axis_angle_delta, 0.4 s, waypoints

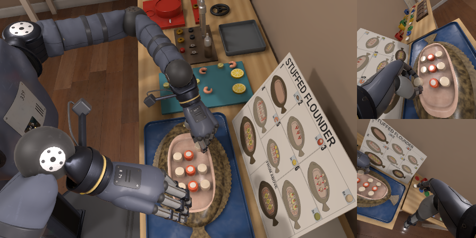R 458 -260 310, 0 0 -100, 100 0 0, 96, tips 15 -12 123, 21 106 124, 4 106 125, -13 107 122, -28 104 102. L 541 6 79, 0 0 -100, -48 88 0, 12, tips 15 -28 124, 15 -66 125, 7 -45 63, -10 -43 56, -22 -41 51. Base. Camera 565 -485 824, -9 62 -78, 99 0 -11

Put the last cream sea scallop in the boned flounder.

right position: 0.0 0.0 0.0
left position: -0.1 -0.3 -0.4; rotation: -0.84 -0.51 0.20 0.2; gripper: 0.0; thumb: 0.1 -1.0 -0.2; index: 0.1 1.1 -0.3; middle: 0.0 0.0 0.0; ring: 0.0 0.1 0.0; little: 0.1 0.1 0.0
